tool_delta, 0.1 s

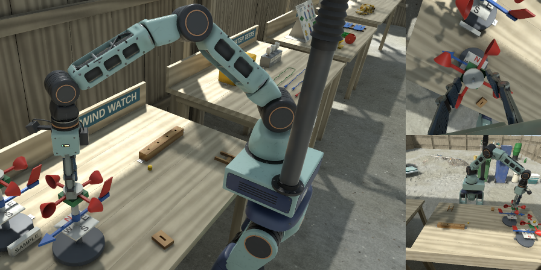R -291 676 817, -1 100 0, -23 0 97, 64. Base. Camera 919, 5 52 85, 100 -9 0

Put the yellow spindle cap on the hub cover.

R499502480 B500500500
